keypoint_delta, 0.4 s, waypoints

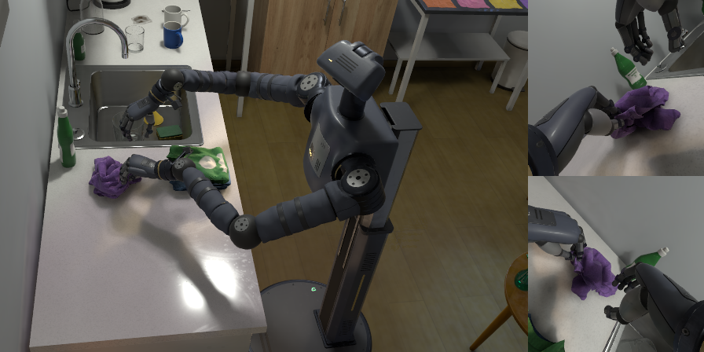R -270 1293 1597, -7 100 -3, -90 -8 -43, 41, tips 15 19 124, 21 75 125, 4 75 125, -13 75 122, -28 77 109. L -282 1351 1460, -51 85 15, 81 53 -24, 0, tips 16 -40 125, 22 -52 126, 3 -49 126, -13 -47 122, -27 -49 110. Base. Camera 1434, 7 66 74, 99 -11 0

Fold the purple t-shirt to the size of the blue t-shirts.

R500500500496500498504500502t500499500i500500500m500499500r500499500l500499500 L500492499505502498497497500t502473489i497515494m501507496r500499500l500499500
